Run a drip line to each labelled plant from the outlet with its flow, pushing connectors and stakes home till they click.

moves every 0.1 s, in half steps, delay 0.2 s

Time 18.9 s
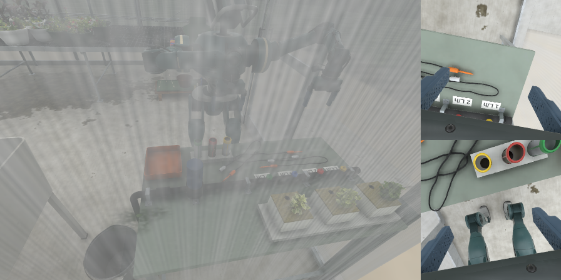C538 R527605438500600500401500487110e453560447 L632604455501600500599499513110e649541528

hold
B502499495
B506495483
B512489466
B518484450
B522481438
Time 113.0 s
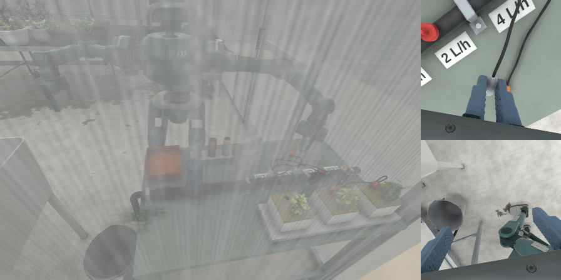C538 R330627468500600500499500600110e338581542 L614639414493599490418500557013e593574489

L527474468449476525500
L530474467448476523500
L532476464446476522500
L532478462447476520500e498512519
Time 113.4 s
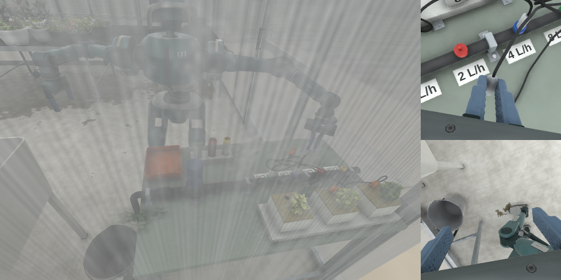C538 R330627468500600500499500600110e338581542 L617633408480588458410500544013e594575497

Re503498499 L536482464451478515500e498512510
L533486466455480513500
L528490467461482509500
L523502469468486508500
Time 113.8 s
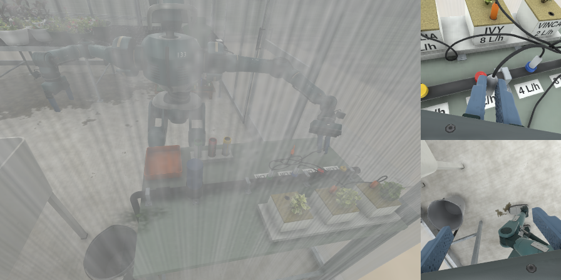C538 R330627468500600500499500600110e338581542 L624629401478563426404500528013e594577501

L517510468479490504500
L514518469488494501500
L505514478
hold
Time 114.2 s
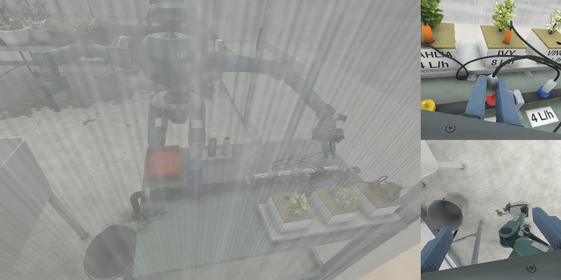C538 R330627468500600500499500600110e338581542 L630630393485542411401500517013e594577497

hold
L500498500497500501500
hold
L498500499500500500500
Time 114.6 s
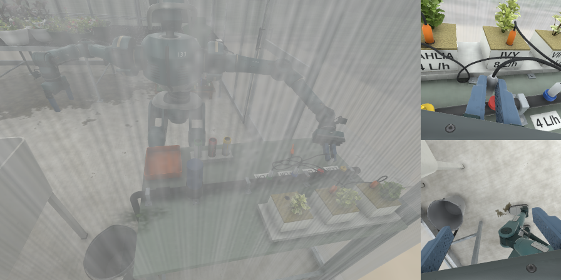C538 R330627468500600500499500600110e338581542 L630631392485541410401500516013e594577492

hold
hold
hold
hold
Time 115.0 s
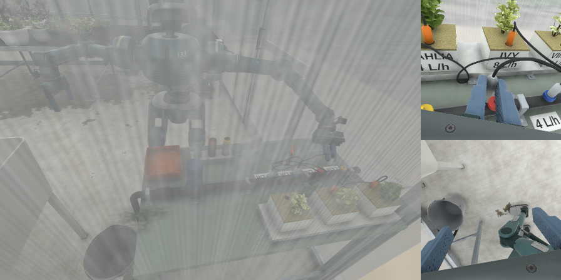C538 R330627468500600500499500600110e338581542 L630631391485541410401500516013e594577492

hold
hold
hold
hold
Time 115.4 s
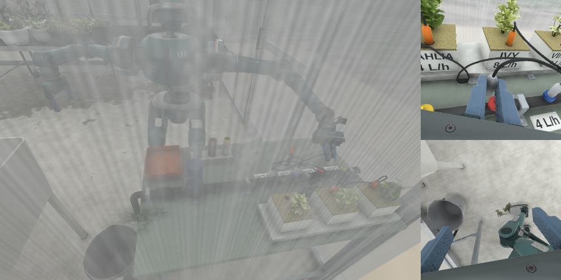C538 R330627468500600500499500600110e338581542 L630631391485541410401500516013e594577492

hold
hold
hold
hold
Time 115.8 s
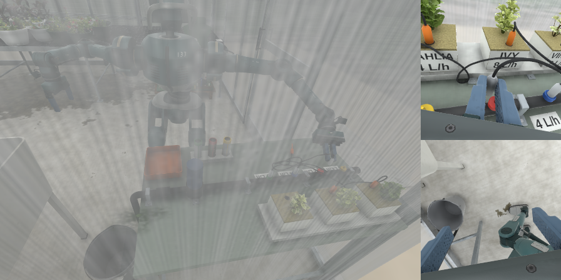C538 R330627468500600500499500600110e338581542 L630631391485541410401500516013e594577492

hold
hold
L484508497497500501500
L469516495
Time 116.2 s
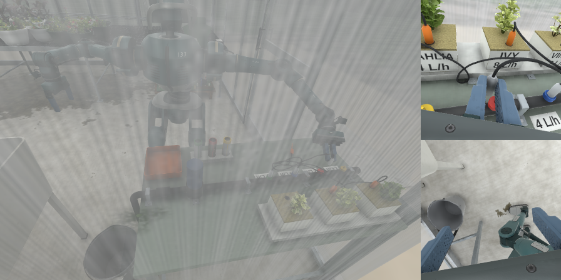C538 R330627468500600500499500600110e338581542 L630631391485541410401500516013e594577492

L471520496
L483518499
L494516499
L498516499
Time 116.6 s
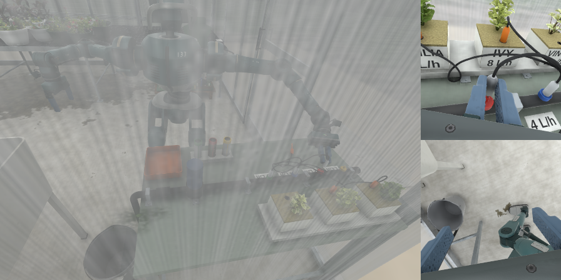C538 R330627468500600500499500600110e338581542 L625634391485539409401500516013e594577494

L500516500
L498516499
L498518499
L500518500
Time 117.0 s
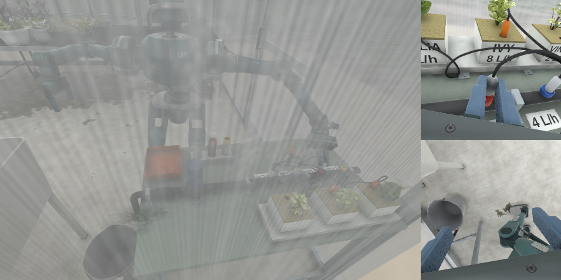C538 R330627468500600500499500600110e338581542 L625637391485539409401500516013e594577492

L498518499
L496514498502502501500
hold
hold
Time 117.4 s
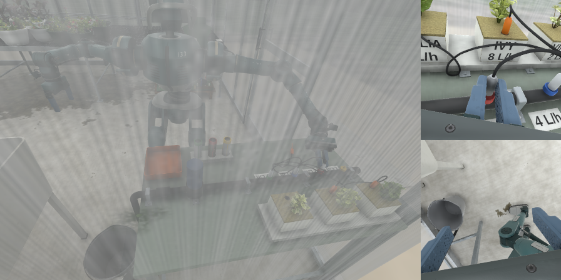C538 R330627468500600500499500600110e338581542 L625639391486538409401500516013e593578490

L496518498
L496526498
L496532498
L495534498
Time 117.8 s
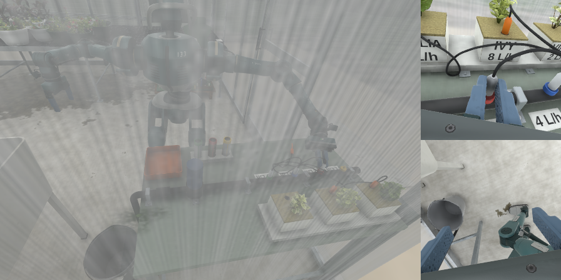C538 R330627468500600500499500600110e338581542 L625639391486537408401500516013e593578490

hold
hold
hold
L495522498
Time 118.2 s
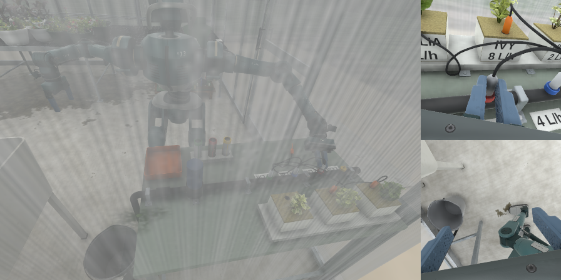C538 R329628468500600500499500600110e338581542 L625640391486535408401500515013e593579488

L496512498
L496504498
L496500498
L496498498
hold
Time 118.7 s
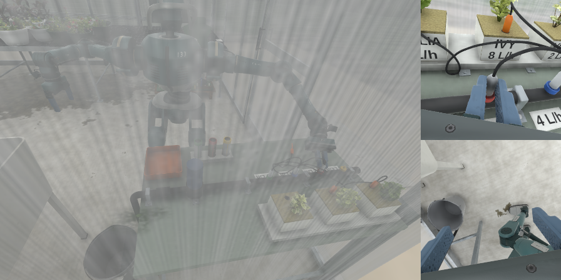C538 R330627468500600500499500600110e338581542 L625640391485537408401500516013e593578489

hold
L496500498500500500523
L496502498
hold
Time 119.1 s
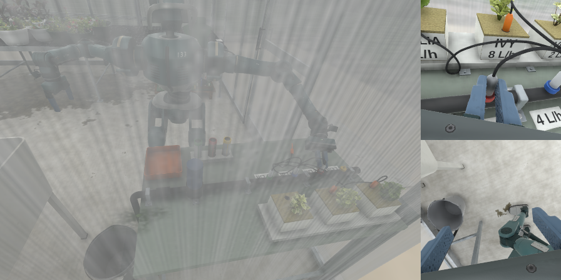C538 R330627468500600500499500600110e338581542 L625640391485539409401500516013e593578490

hold
hold
hold
hold
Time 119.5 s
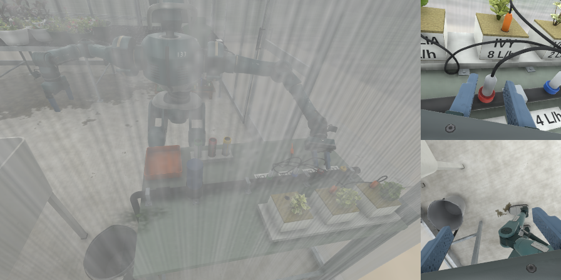C538 R330627468500600500499500600110e338581542 L625640390485539409401500516036e593578490

hold
L497488521
L495478541502502501500
L493478550509502500500
L489486539517502497505
L488494527524502495500
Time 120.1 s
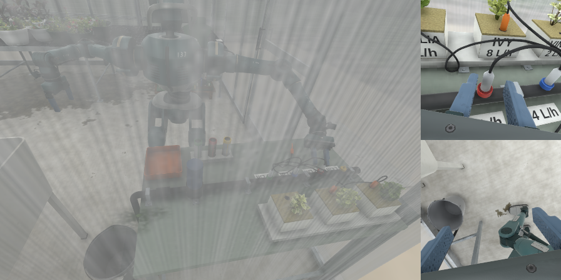C538 R330627468500600500499500600110e338581542 L624638395485540409401500516036e594578496

L489500524530502496500
L488504521536504494500
L488506521538504493500
L487508523544504491500
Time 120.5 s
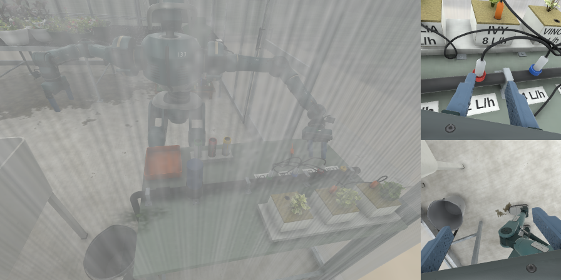C538 R330627468500600500499500600110e338581542 L622636401485554417402500518041e594577505

L488508527550504492500
L487508529555506490500
L486510531559506487500
L487510534561506486500
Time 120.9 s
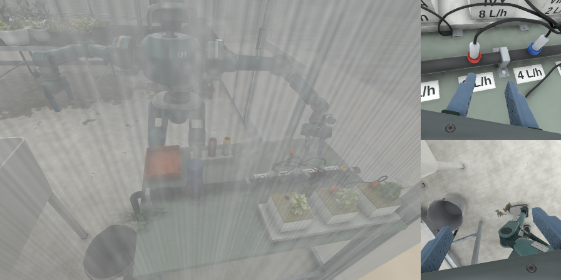C538 R330627468500600500499500600110e338581542 L620637406486574435402500520041e594575505

L486508535561504486500
L487506534559504485500
L487506534560506483500
L486506535562506484500
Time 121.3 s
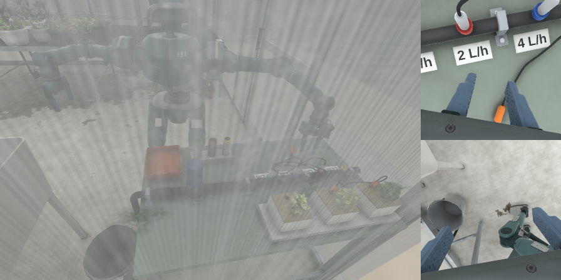C538 R330627468500600500499500600110e338581542 L617639412492596472403500524041e594575496

L485506537560506483500
L485508537558506484500
L484510535553506484500
L489516530539504487500
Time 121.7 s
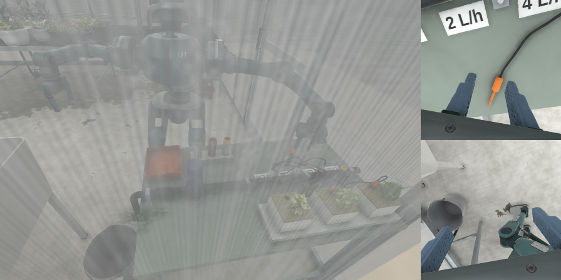C538 R330627468500600500499500600110e338581542 L615639420504599514404500528041e592577482

L491522525526502492500
L495518515
hold
hold
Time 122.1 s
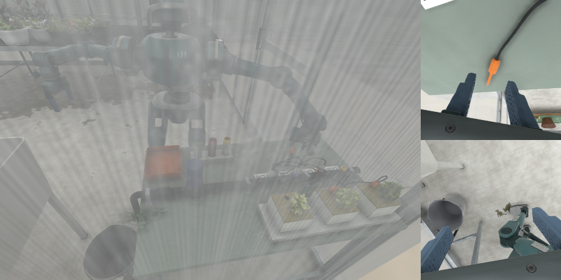C538 R330627468500600500499500600110e338581542 L612642427515587546405500531041e589580473

hold
L502518510500502500484
L505538522
L506552525
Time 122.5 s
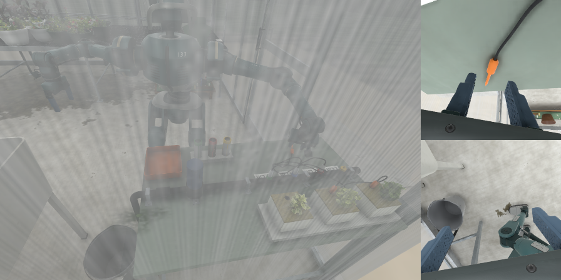C538 R330627468500600500499500600110e338581542 L612644427515587547405500531041e589580473

L505552518
L500540509
L500528504
hold
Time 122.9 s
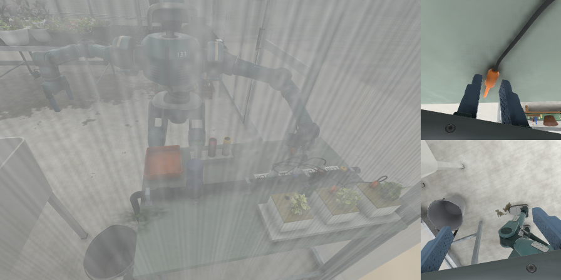C538 R330627468500600500499500600110e338581542 L613654432516586548405500532025e590582475

L500506500
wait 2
L500506500500500500475
L500504500
hold
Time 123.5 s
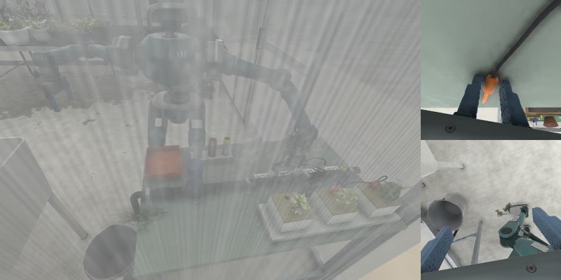C538 R330627468500600500499500600110e338581542 L613656432516587547405500532025e589583475

hold
L502502501
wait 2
L502498501
L500476500497498501500
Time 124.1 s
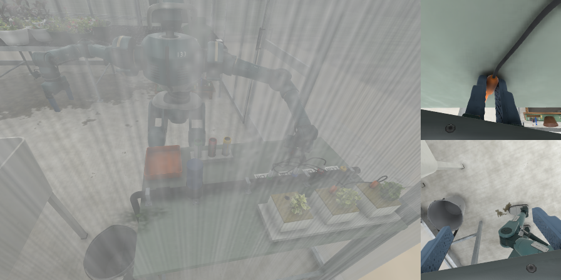C538 R330627468500600500499500600110e338581542 L613655432516587548405500532013e590583475

L497446497495496502500
L492416490484486506500
L487396481473474507500
L482386472464466508500
